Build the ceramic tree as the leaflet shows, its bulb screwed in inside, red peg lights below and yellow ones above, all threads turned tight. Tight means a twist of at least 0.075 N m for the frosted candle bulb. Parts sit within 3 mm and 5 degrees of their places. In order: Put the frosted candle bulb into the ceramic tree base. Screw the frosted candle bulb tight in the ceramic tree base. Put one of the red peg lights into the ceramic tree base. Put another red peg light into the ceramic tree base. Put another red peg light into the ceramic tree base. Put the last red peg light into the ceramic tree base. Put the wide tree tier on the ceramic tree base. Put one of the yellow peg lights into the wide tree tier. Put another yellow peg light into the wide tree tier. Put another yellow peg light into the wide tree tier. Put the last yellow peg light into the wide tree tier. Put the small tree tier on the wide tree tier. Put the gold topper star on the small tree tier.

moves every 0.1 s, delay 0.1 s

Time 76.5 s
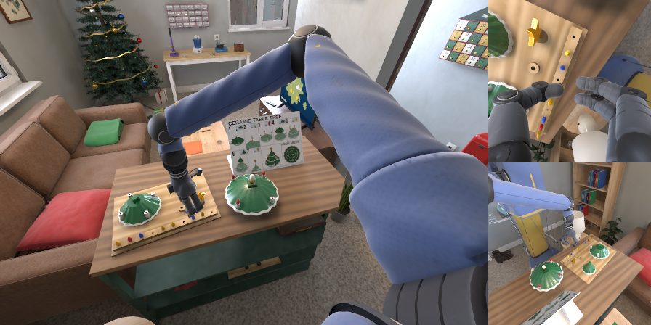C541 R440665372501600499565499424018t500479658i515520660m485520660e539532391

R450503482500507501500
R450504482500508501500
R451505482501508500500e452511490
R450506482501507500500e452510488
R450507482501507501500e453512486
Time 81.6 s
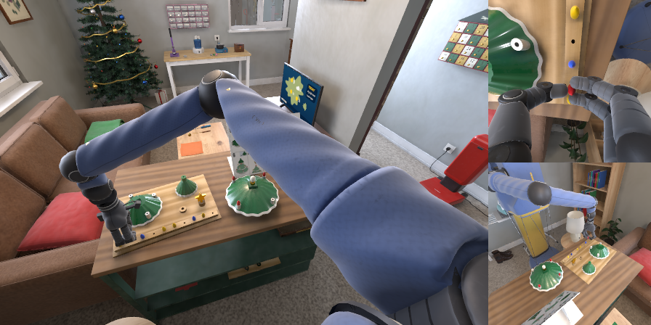C541 R388682355500600500538500408001t500486658i515510660m485509660e485553377

R546481513500510500500
R550485514500510500500
R552486514499510499500
R550488513499510499500
R551489514500511499500e548482510
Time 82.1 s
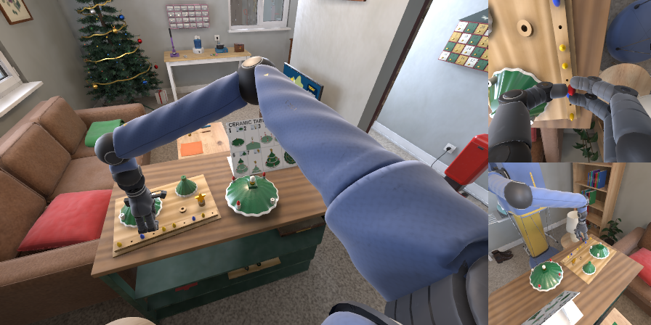C541 R412673362499600500522500403001t500486658i515510660m485509660e510548387

R551489514500511499500e545472506
R552489514499511499500e548478505
R551489514499511499500
R552492515499511499500
R552492515500511499500
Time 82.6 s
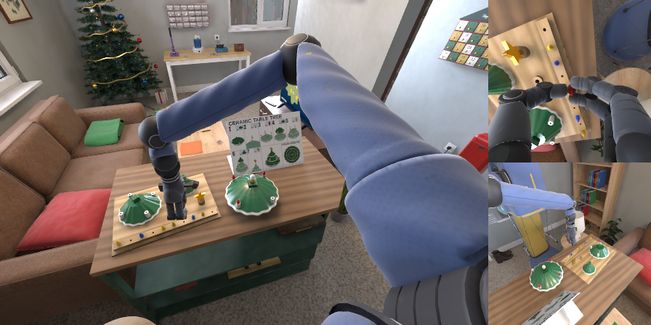C541 R440665370499600500502500400001t500486658i515510660m485509660e537537392

R552493514500510499500e555498500
R552493513500510499500e554495497
R551494513500511499500e555497495
R551494514500511499500e555500493
R551494515500511499500e555501491
